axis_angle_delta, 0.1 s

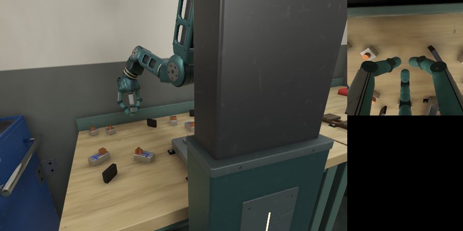R 447 185 87, 0 0 -100, -47 -88 0, 19, tips 0 -18 153, 15 9 153, -16 9 152. Base. Camera -382 226 366, 90 -25 -36, -28 -96 -5

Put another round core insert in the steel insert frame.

position: -0.1 6.1 0.0; rotation: 0.04 0.00 1.00 5.0; gripper: 1.9; thumb: 0.0 0.0 0.0; index: 0.0 0.1 0.0; middle: 0.0 0.0 0.0
base: 0.0 0.0 0.0
